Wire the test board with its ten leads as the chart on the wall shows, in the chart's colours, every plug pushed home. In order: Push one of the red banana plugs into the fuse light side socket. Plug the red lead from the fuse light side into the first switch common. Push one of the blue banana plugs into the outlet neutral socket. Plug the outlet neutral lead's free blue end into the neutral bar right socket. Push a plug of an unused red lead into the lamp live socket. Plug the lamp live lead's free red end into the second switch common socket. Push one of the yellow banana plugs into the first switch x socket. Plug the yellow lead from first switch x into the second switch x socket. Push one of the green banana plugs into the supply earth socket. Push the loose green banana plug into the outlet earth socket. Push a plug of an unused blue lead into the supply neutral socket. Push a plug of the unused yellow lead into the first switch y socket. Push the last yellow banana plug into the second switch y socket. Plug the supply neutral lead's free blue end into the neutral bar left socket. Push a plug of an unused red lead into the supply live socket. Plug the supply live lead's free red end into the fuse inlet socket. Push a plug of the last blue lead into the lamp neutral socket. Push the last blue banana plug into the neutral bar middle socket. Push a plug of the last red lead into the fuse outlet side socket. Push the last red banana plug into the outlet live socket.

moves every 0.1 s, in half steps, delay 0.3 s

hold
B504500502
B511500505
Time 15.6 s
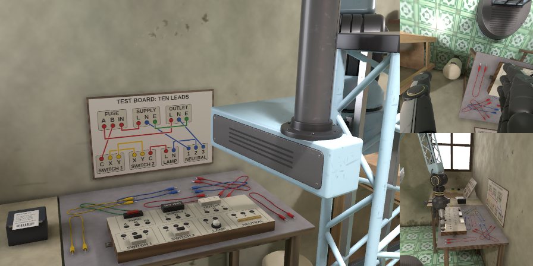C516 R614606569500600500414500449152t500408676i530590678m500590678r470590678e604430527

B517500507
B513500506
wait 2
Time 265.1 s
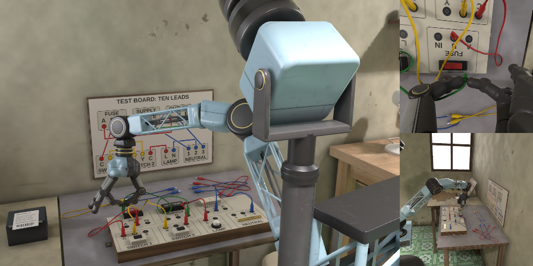C516 R434653562497598479407489465005t500483659i530600674m500511660r470604673e539569526

R498478504i500495503r500503498
R500464506i500496502m500476484r500502498
R498446504t500516489i500497502
R503430503500502500500
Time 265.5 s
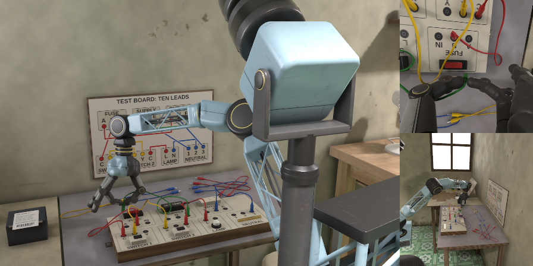C516 R434652562497598479407489465004t500484659i530599674m500511660r470606672e539569526

R520428503501508499500
R542442504501518499500
R566460509501530499500
R582474508501540499500
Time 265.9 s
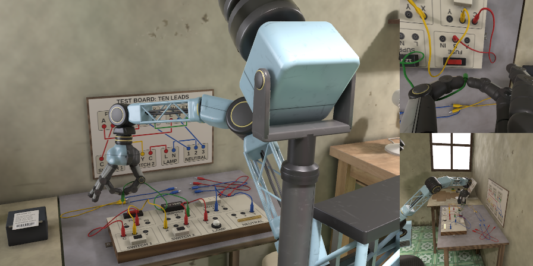C516 R435639563496598479406490467004t500484659i530596676m500511661r470602674e539566522

R592484509502548496500
R593494508502552496500
R593498511503556494500e535440412
R595498510503558494500e521442400
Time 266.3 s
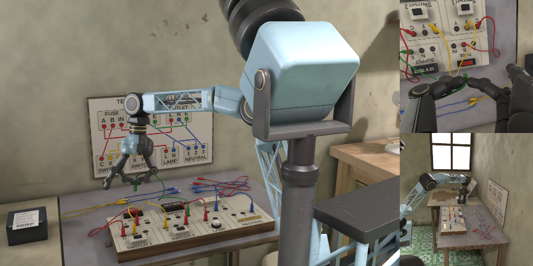C516 R448633564493598482401491488004t500484659i530595676m500511661r470602674e548559516

R593496508503558494500e512450403
R596500511502558496500e515462414
R596500511500558494500
R595498510502558493500e513472432
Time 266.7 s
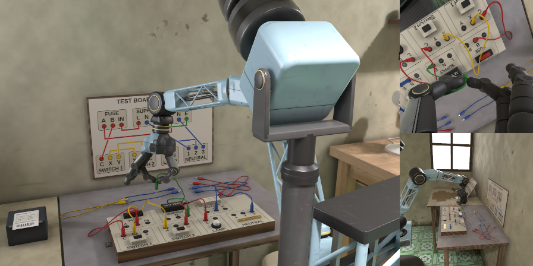C516 R469633566489599488405494531004t500484659i530595676m500511661r470602674e557545495

R596498511502558493500e509476437
R593498508500556494500
R595500510500556494500
R595502510499556493500
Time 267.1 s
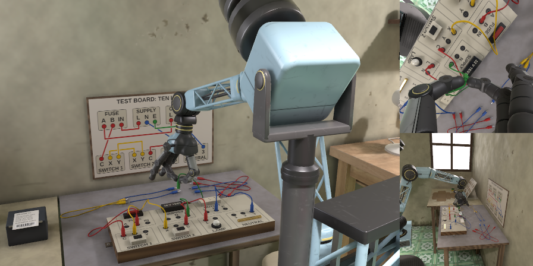C516 R486633568488599492422496563004t500484659i530595676m500511661r470602674e559540484

R595504510499554493500e507490463
R595508510497548494500
R589512509499540496500
R585518508499532496500
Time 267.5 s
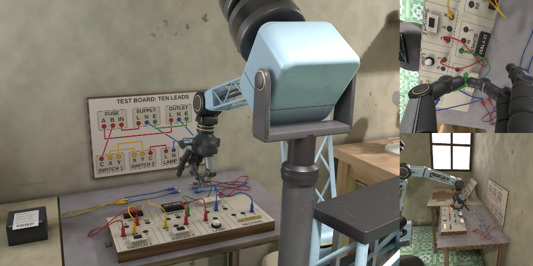C516 R504633569490599496453498588004t500484659i530595676m500511661r470602674e562537473

R566526506500524497500
R540532504499514499500
R517540500499506499500
R506544500
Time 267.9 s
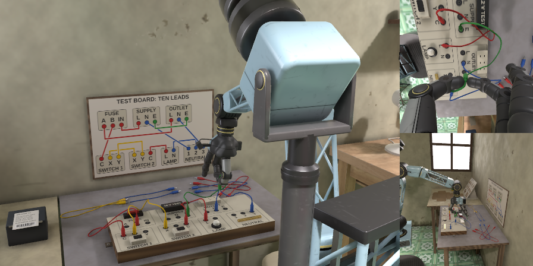C516 R522636571491600498478500597004t500484659i530595676m500511661r470602674e563535468

R501542499
R500534500
R500524500
R500512500
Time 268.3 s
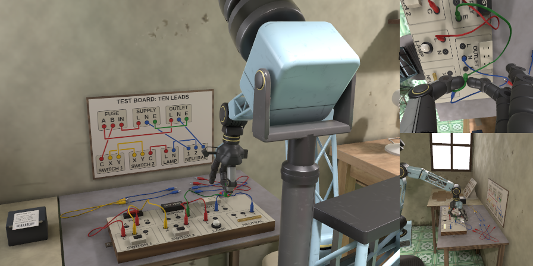C516 R526645571491600497482501598004t500484659i530595676m500511661r470602674e564536470

hold
hold
hold
R500504500501500501500
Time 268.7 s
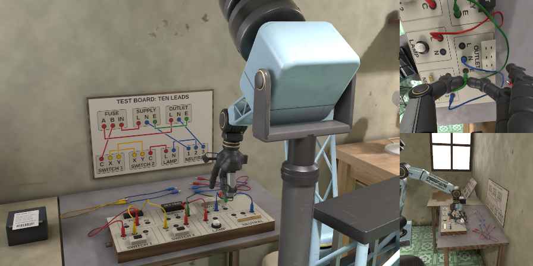C516 R526648571492600498482501598004t500484659i530595676m500511661r470602674e564536471

R499510499
R499512499500500503500
R500512500
R500512500
R500512500
